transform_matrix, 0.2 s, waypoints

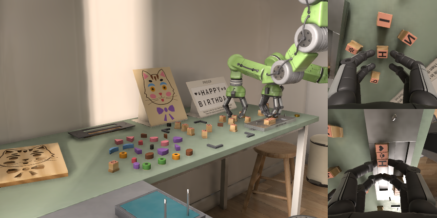R 329 -51 798, 1 6 -100, -99 15 0, 17, tips 18 -16 146, 18 17 146, -18 5 141, -18 -5 141. L 474 25 791, 2 -7 -100, 95 32 0, 33, tips 18 25 147, 18 -25 147, -18 -25 147, -18 25 147. Base. Camera -296 1433 1170, 65 -73 -22, -75 -66 0
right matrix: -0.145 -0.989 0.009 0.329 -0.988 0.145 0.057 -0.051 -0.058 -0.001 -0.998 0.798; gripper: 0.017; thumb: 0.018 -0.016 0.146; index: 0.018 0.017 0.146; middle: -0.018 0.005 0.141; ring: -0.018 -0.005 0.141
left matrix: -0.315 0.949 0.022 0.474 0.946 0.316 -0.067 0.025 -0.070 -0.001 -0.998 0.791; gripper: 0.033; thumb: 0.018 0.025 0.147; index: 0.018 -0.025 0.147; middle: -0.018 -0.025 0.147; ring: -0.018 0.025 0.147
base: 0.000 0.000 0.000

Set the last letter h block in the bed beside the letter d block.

right matrix: -0.145 -0.989 0.009 0.329 -0.988 0.145 0.057 -0.051 -0.057 -0.001 -0.998 0.798; gripper: 0.003; thumb: 0.018 -0.003 0.140; index: 0.018 -0.002 0.138; middle: -0.018 -0.006 0.136; ring: -0.018 0.006 0.136
left matrix: -0.316 0.948 0.021 0.474 0.946 0.317 -0.066 0.025 -0.069 -0.001 -0.998 0.792; gripper: 0.025; thumb: 0.018 0.018 0.147; index: 0.018 -0.018 0.147; middle: -0.018 -0.019 0.147; ring: -0.018 0.019 0.147
